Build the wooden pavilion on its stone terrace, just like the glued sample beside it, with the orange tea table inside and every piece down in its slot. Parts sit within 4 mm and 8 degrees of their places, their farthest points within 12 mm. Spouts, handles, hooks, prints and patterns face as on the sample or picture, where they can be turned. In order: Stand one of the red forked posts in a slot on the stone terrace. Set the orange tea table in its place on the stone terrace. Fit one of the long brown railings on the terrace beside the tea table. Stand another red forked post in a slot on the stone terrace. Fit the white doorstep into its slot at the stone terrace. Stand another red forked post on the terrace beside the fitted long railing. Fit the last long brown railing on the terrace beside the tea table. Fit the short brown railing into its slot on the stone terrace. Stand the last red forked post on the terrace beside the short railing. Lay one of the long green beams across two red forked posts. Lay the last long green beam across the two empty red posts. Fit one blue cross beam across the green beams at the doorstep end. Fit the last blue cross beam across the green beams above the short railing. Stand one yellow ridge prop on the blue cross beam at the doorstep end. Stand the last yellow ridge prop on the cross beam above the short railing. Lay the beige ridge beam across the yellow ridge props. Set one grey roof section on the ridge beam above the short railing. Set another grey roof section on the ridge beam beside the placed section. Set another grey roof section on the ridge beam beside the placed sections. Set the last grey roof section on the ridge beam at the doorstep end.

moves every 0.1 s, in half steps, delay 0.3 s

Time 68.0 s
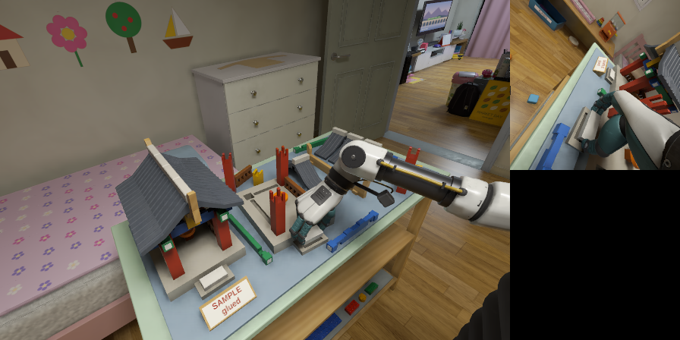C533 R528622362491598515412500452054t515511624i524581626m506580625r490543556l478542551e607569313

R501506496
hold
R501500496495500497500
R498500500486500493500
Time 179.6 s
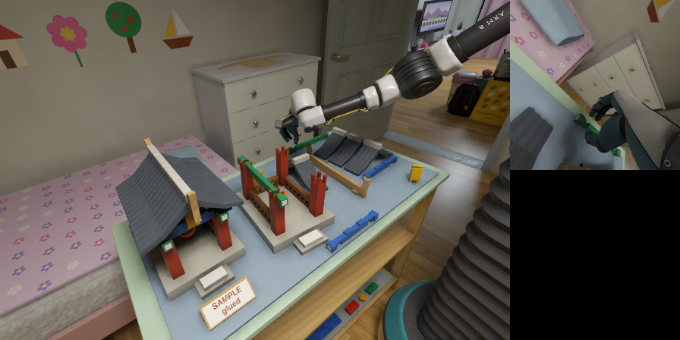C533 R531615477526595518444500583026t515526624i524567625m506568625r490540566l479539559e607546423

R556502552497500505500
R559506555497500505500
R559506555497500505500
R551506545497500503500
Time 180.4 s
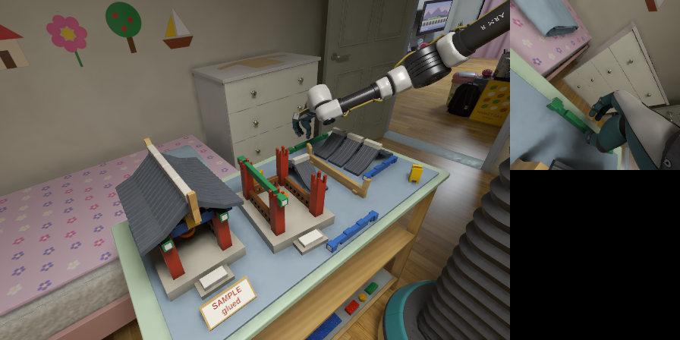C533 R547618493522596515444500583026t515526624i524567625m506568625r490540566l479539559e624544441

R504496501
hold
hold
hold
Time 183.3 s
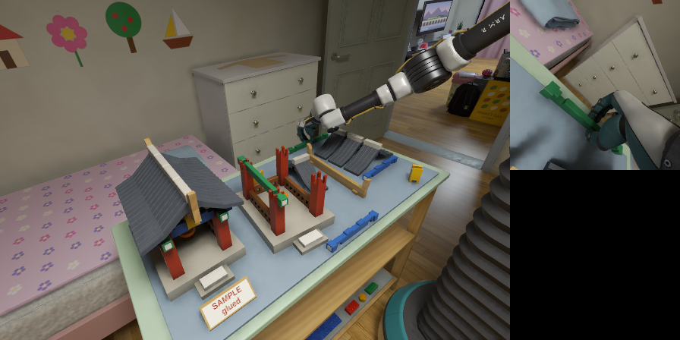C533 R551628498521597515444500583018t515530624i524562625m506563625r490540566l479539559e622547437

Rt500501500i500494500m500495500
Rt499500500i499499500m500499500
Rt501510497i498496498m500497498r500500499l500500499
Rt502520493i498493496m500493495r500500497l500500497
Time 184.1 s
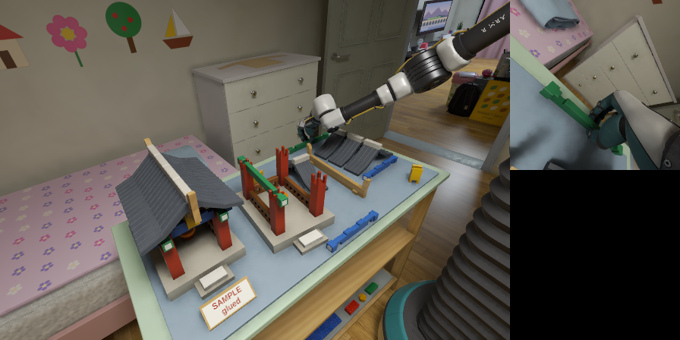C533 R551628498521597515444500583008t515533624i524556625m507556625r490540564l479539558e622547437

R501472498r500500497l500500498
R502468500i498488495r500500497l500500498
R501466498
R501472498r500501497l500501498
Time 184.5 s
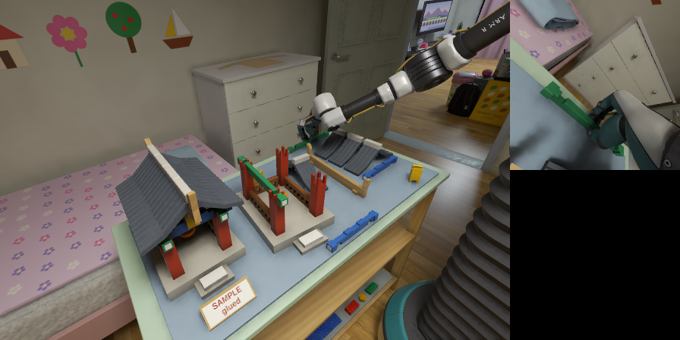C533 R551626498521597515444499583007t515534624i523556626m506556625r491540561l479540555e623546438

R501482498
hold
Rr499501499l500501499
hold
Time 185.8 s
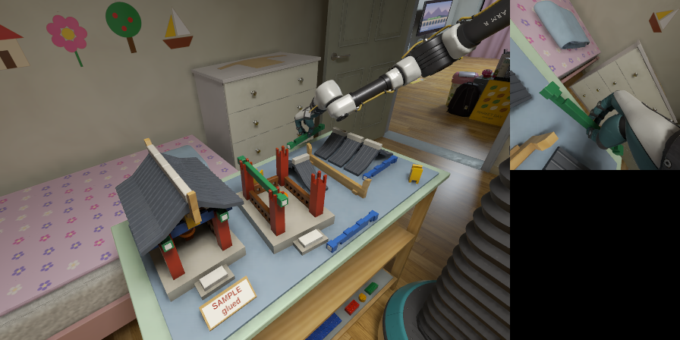C533 R546612484517597519428499570007t515534624i523556625m506556625r490542556l478542551e632539450

R469454403500460502500
R475456401499460502500
R480460404498460500500
R482462405498458500500
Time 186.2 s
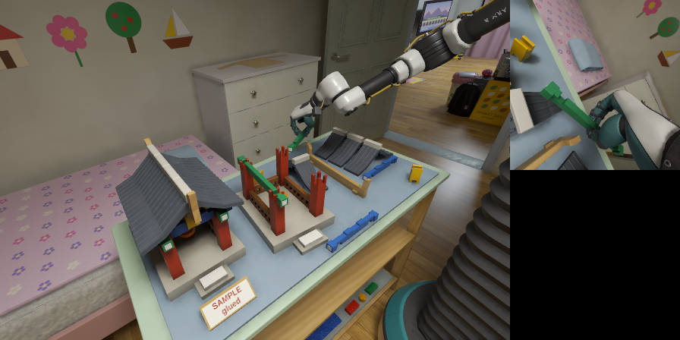C533 R538602465510597523412498547007t515534624i523556625m506556625r490542556l478542551e633536453

R485464407498460500500
R485462407499460502500
R485460409499460502500
R485462409498458500500
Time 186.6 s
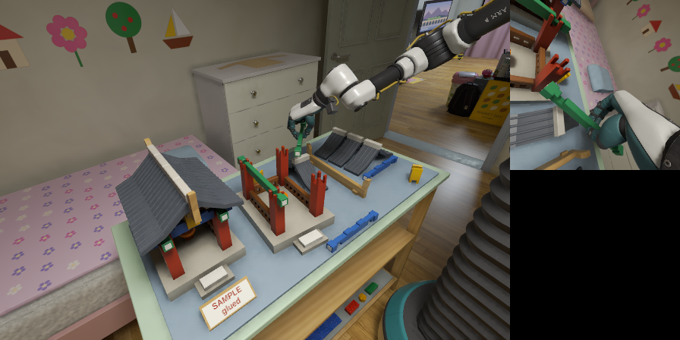C533 R534595446502597525402497520007t515534624i523556625m506556625r490542556l478542551e633536453

R485466409498460500500
R485468409498460500500
R485472409498460500500
R486478413500462500500
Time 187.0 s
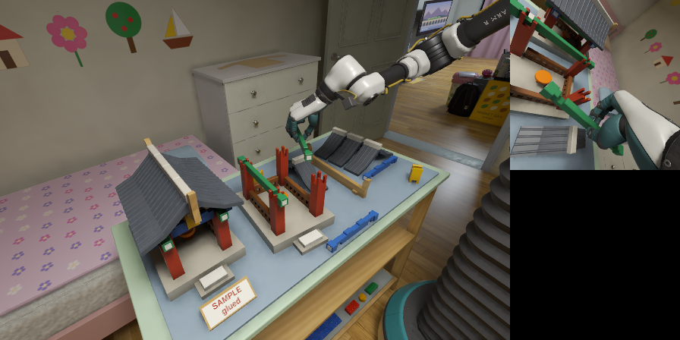C533 R530587427494597523400496491007t515534624i523556625m506556625r490542556l478542551e632539450

R489490422500466502500
R492498434500472502500
R494508452500480500500
R496512468500486500500
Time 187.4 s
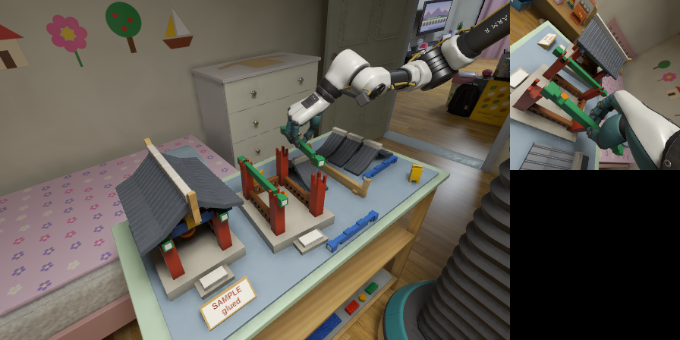C533 R527583409488597521406496465007t515534624i523556625m506556625r490542556l478542551e628547441

R498508482
R500502494
hold
hold
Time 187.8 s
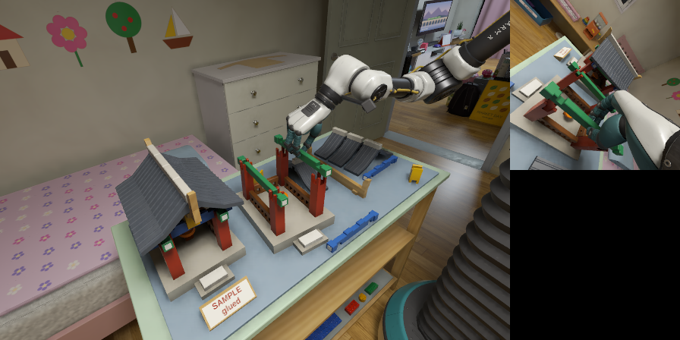C533 R525585401485597519412496453007t515534624i523556625m506556625r490542556l478542551e627553432

hold
R501496498
hold
R500500498
R500504498
R500508498
R501510498
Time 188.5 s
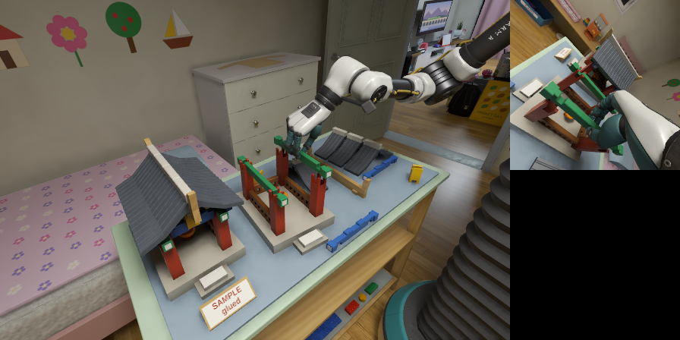C533 R525585400485597519412495453007t515534624i523556625m506556625r490542556l478542551e627554431

R501510498
R501510498
R501510498
R502510500
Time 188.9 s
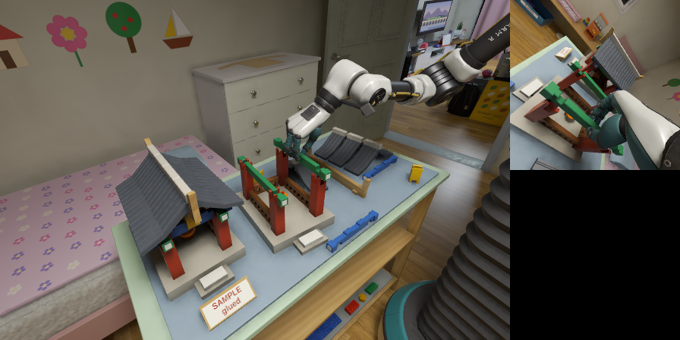C533 R525587400485597519412495453007t515534624i523556625m506556625r490542556l478542551e627555430

R502512500
R500514500
R502516500
R502516500
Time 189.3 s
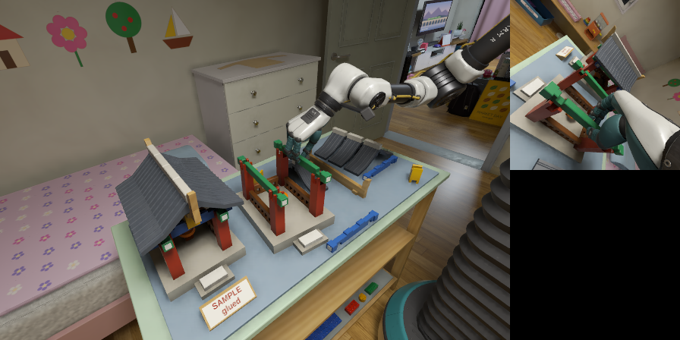C533 R525589400484597519412495453007t515534624i523556625m506556625r490542556l478542551e628556429

R502516500
R502514500
R501508498
hold
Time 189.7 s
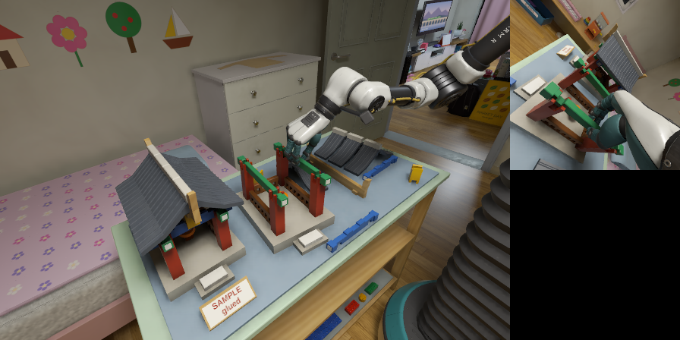C533 R525592400485597519412495453007t515534624i523556625m506556625r490542556l478542551e628556428

hold
R502500500
R502498500t502517494i499492496m499492496r500501500
R502496500t500506499i500497499m500497499
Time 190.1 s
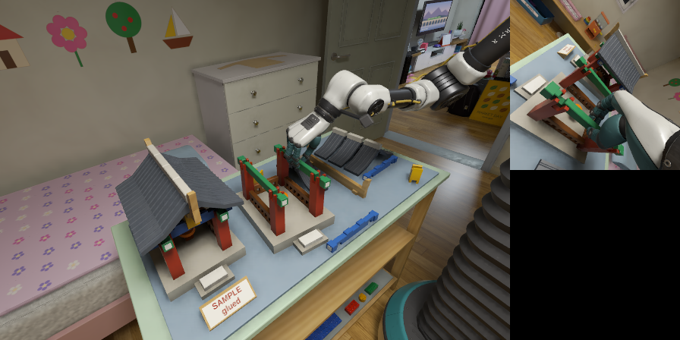C533 R525593400484597519412495453007t515534624i523556625m506556625r490542556l478542551e629557427

Rt500499500i500501500m500501500r500499500
Rt500497500i499503500m500503500r500499500
R501498498t500495500i500505500m500505500
Rt500493500i500510500m500510500r500499504l500498504
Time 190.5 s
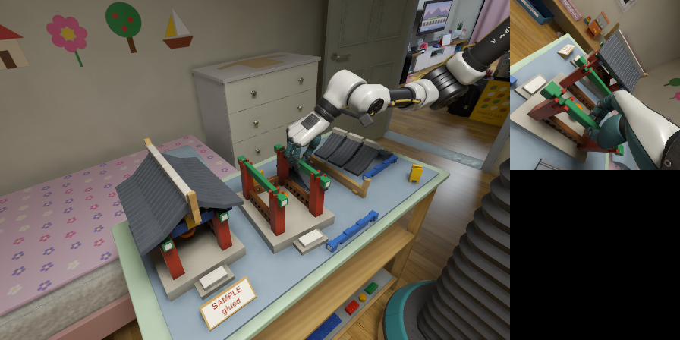C533 R525593400485597519412495453009t515533624i524557625m506557625r490543556l478542551e629557428

Rt500496500i500508500m500508500l500499503
Rt500499500i500505500m500504500r500499507l501498506
R501492498i500501500l500500503
R501478498r500500504l500500503
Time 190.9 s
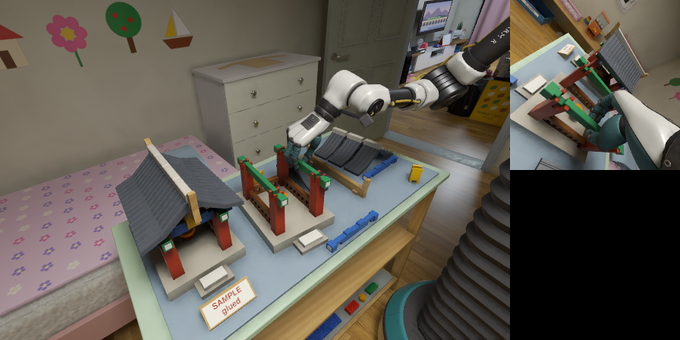C533 R525593400485597519412495453022t515527624i524564625m506564625r490541558l478541553e629557427

R500464500l500500502
R494464510500504500500r500500502
R486470520498510499500t500499500i500501500m500502500
R478478534498518499500l500500501
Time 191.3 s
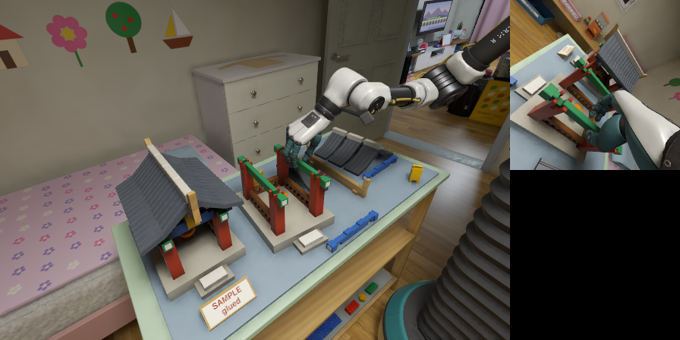C533 R525591400485597519412495453024t515527624i524567625m506566625r490540564l478540557e628556428

R471480549498526499500r500500501
R467482558497530497500l500499501
R465482558495530497500l501499501
R470486553496528499500
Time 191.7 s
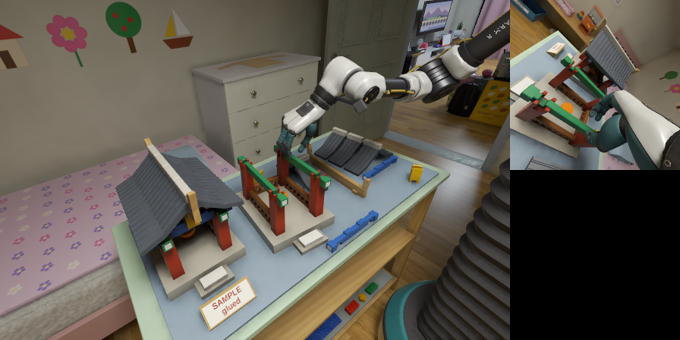C533 R522585406487597519408495461026t515526624i524567625m506568625r490540565l478540558e625553431

R474488544498524499500
R482492534500518500500
R487496522500512500500
R495498512
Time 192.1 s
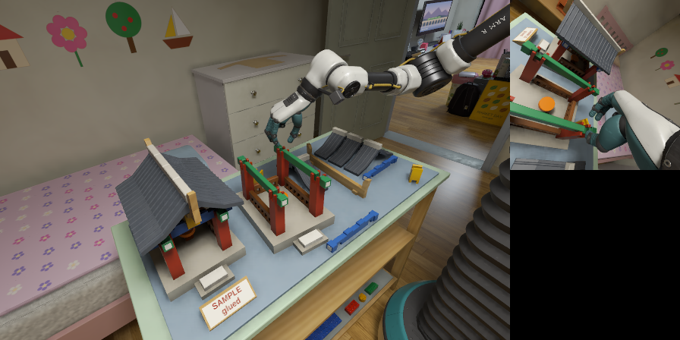C533 R515583417493598518402496481026t515526624i524568625m506568625r490540566l479539560e620548434

hold
hold
hold
hold
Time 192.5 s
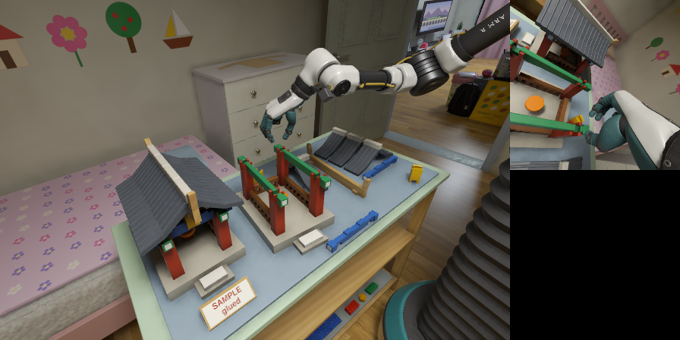C533 R513583422495598518401497488026t515526624i524568625m506568625r490540566l479539560e617547433

R501498498
R501500498
hold
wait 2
B499503500
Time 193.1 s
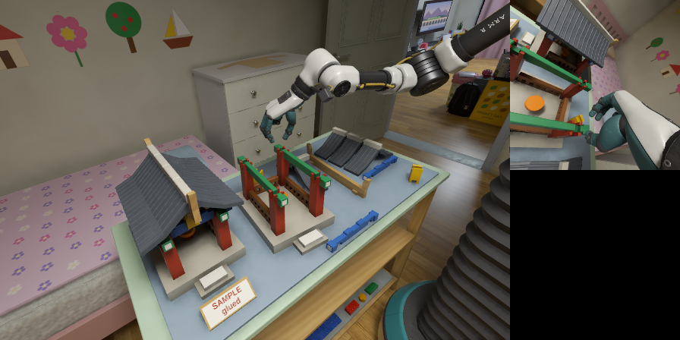C533 R513583422494598518401497488026t515526624i524568625m506568625r490540566l479539560e617547433

B497514500
B494529501
B492541502
B491547503
B491547502
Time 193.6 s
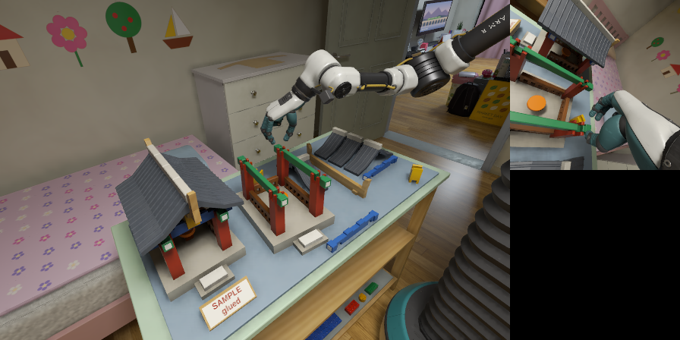C533 R514584420495598517401497488026t515526624i524568625m506568625r490540566l479539560e619547431

B492539502
B494526501
hold
hold
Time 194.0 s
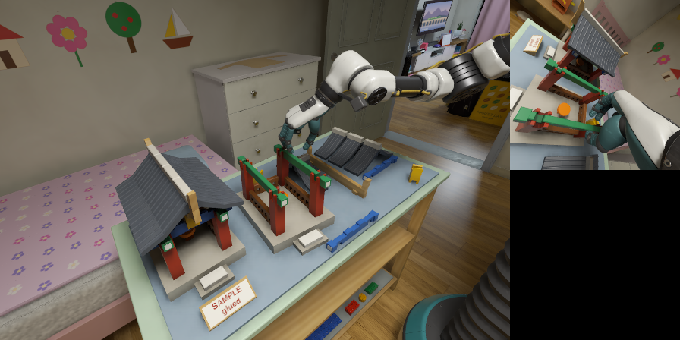C533 R526582401494598518401496487026t515526624i524568625m506568625r490540566l479539560e629548415

hold
hold
hold
hold
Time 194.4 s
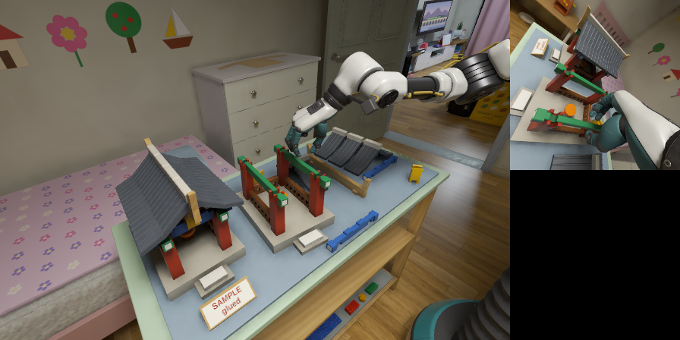C533 R528583399494598518401497487026t515526624i524568625m506568625r490540566l479539560e633547410

hold
hold
hold
hold
